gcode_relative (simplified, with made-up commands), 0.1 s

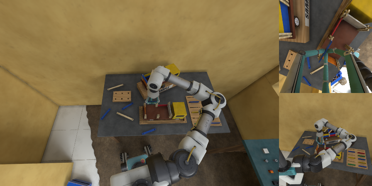R 467 -216 966, 2 -1 -100, -97 24 -3, 1, tips 0 -8 199, 5 4 198, -4 4 199. Base. Camera 102 -26 1815, 48 -13 -87, -26 -97 0

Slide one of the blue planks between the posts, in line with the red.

G91 G1 X-0.2 Y0.1 Z-2.2 A0.0 B0.0 C0.0 S0.0
